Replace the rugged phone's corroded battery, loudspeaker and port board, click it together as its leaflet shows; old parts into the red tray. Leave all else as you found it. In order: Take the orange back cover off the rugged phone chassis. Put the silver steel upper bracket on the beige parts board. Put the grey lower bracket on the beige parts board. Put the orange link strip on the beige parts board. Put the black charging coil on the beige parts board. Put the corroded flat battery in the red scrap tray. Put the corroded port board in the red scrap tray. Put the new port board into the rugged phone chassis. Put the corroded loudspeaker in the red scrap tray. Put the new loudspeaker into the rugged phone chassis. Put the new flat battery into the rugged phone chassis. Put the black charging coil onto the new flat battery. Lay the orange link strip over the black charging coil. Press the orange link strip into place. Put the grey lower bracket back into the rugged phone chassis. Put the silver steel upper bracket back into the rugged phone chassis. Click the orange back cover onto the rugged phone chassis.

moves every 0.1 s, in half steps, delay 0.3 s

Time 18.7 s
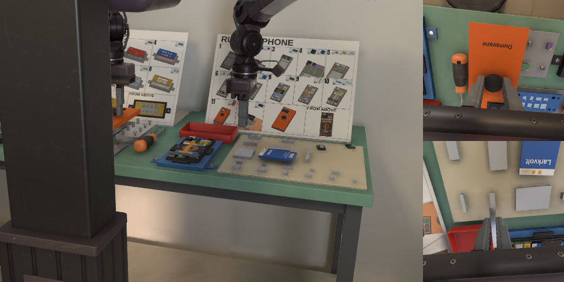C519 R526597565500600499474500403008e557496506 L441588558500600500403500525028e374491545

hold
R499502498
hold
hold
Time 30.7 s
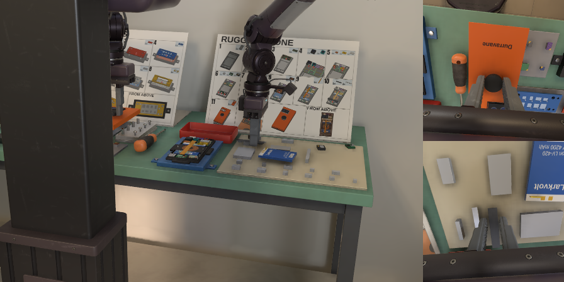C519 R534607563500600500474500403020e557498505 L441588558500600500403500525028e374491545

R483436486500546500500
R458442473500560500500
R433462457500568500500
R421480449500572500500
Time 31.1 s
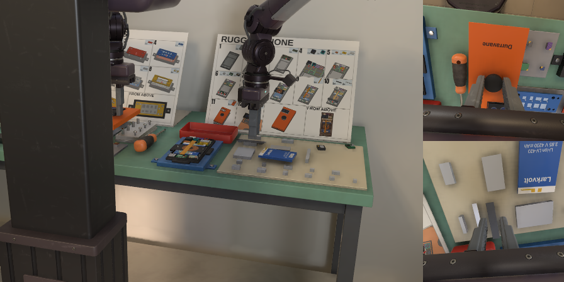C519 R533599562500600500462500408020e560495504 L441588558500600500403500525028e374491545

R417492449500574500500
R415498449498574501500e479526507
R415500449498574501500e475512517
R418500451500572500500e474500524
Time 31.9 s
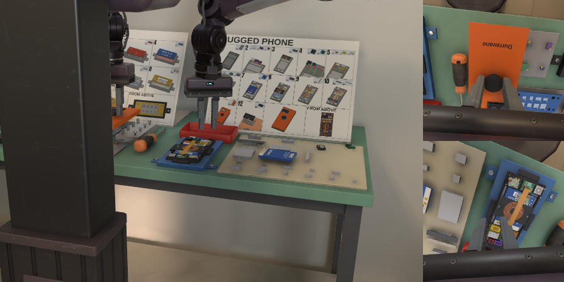C519 R500592543500600500401500489020e558499503 L441588558500600500403500525028e374491545

R478508483501520502500
R490504491500510500500
hold
hold
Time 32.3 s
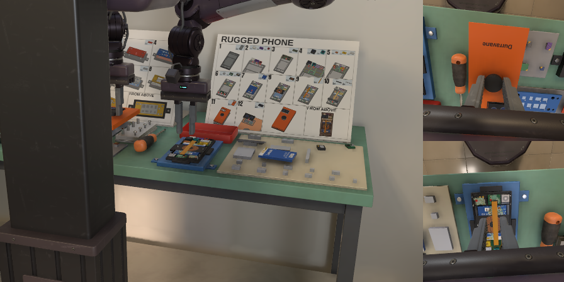C519 R488594536500600500403500523020e552503506 L441588558500600500403500525028e374491545

hold
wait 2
R503500497
hold
hold
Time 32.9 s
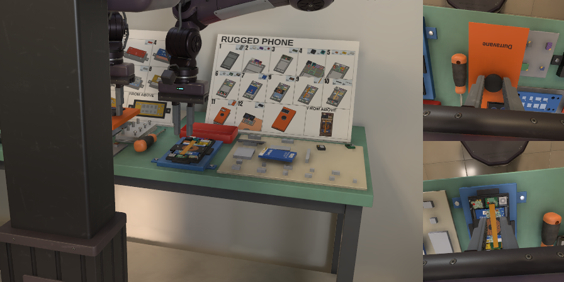C519 R487594535501600500403501526020e551504506 L441588558500600500403500525028e374491545

hold
R501518497
R503538497
R503544497
R501540497501500502500
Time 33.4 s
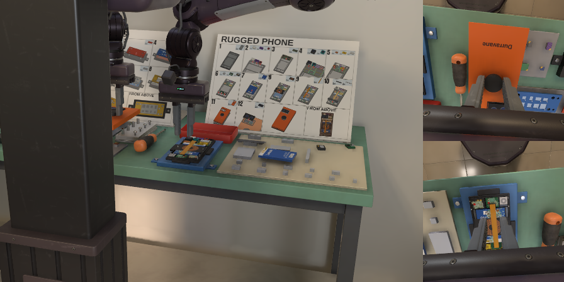C519 R488594535501600500403501526020e551504506 L441588558500600500403500525028e374491545

R501530497
R501518497
R499508498
hold
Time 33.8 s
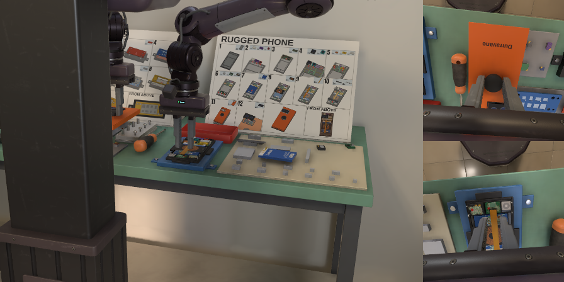C519 R488603535500600500403500526020e550508504 L441588558500600500403500525028e374491545

hold
R501500497500500500480
hold
hold
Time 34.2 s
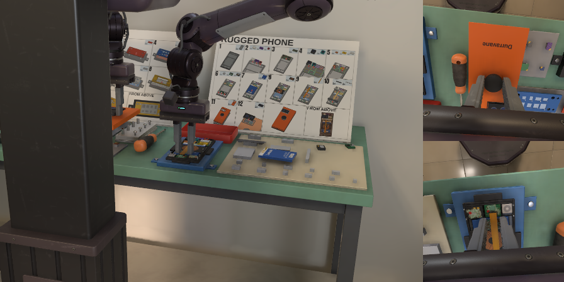C519 R488605535500600500403500526020e550509504 L441588558500600500403500525028e374491545

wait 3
R501496497
R501488497
R506476498
R509466496
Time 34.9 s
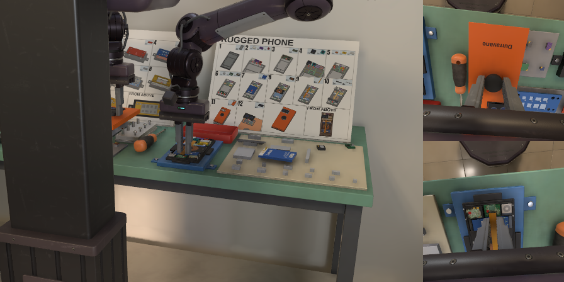C519 R488605535500600500403500526010e550509504 L441588558500600500403500525028e374491545

R529464496e527476497
R564468496e549468481
R588478497
R598488495
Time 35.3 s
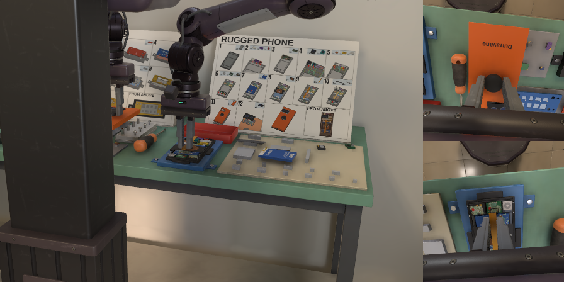C519 R489601535500600500403500526010e551507503 L441588558500600500403500525028e374491545

R602496493
R604498494
R602498495
R601498496e539472455
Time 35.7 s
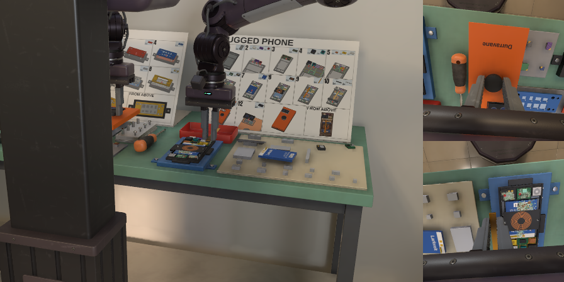C519 R506596535500600500403500526010e564501496 L441588558500600500403500525028e374491545

R601500496e533472460
R602500493e528476460
R600500494e523480462
R598500495e517482469
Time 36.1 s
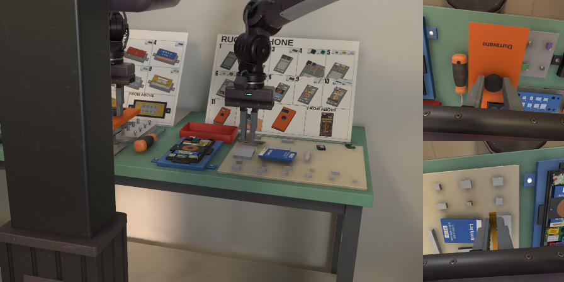C519 R529596534500600500403500526010e575495484 L441588558500600500403500525028e374491545

R590506496
R575514496
R550518496
R523520497
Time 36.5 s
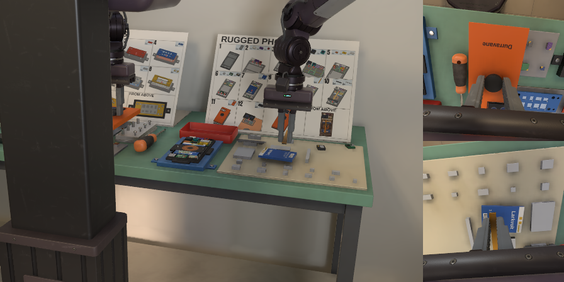C519 R552596533500600500403500526010e581490475 L441588558500600500403500525028e374491545

R504516498
R497508499
hold
hold
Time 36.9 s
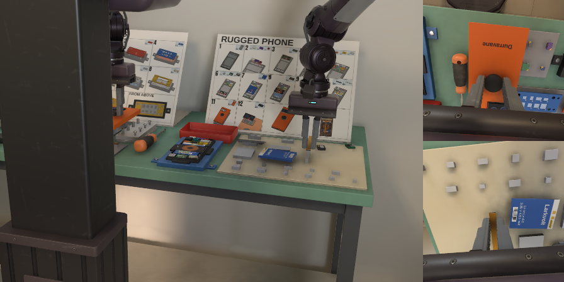C519 R564600533500600500403500526010e581490472 L441588558500600500403500525028e374491545

hold
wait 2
R495498498
hold
hold
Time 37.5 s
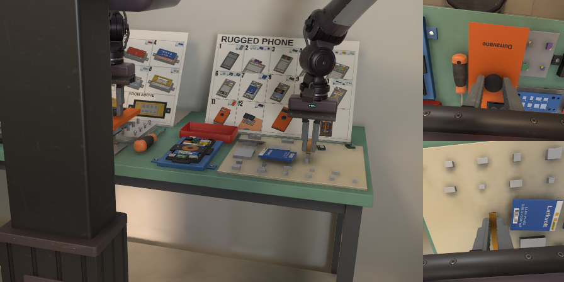C519 R564602533500600500403500526010e581491473 L441588558500600500403500525028e374491545

R497498499
hold
R497500499
R497512499
R498524501
R498524501
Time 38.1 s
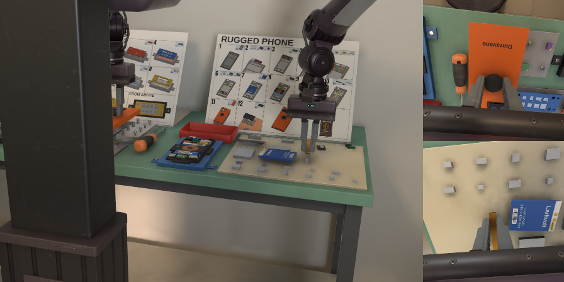C519 R563602533500600500403500526010e581491473 L441588558500600500403500525028e374491545

R497516499
R498508496
hold
hold
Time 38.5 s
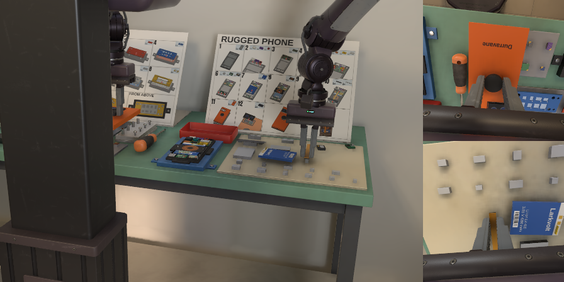C519 R563606533500600500403500526010e580493475 L441588558500600500403500525028e374491545

R499498498500500500510
R499498498500500500506
hold
hold
hold
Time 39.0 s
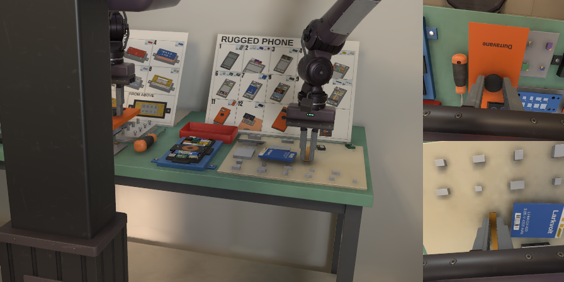C519 R563607533500600500403500526010e580494475 L441588558500600500403500525028e374491545

hold
hold
hold
hold
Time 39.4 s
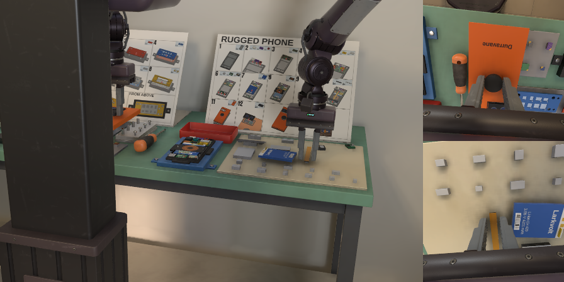C519 R563607533500600500403500526020e580494475 L441588558500600500403500525028e374491545

hold
R497486499500500500540
R496470500500500500540
R487448499500500500540
R472434501500500500540
